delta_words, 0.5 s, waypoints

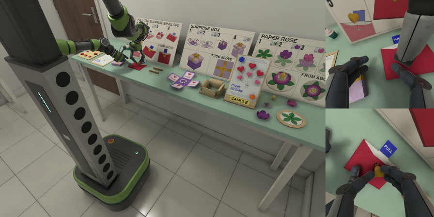R -220 608 1252, 4 100 1, 99 -4 16, 15, tips 0 -20 145, 12 10 147, -12 16 147. L -301 614 1274, 37 68 64, 63 33 -71, 50, tips 0 34 146, 12 -33 147, -12 -33 146. Base. Camera 1446, -4 65 76, 100 7 0

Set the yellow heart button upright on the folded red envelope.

R left 6 down 3 away 12 ccw 9 close 2t500501500i500499500m500500500 L down 2 tipaway 0 open 3t500502500i500500500m500500500 B500500500
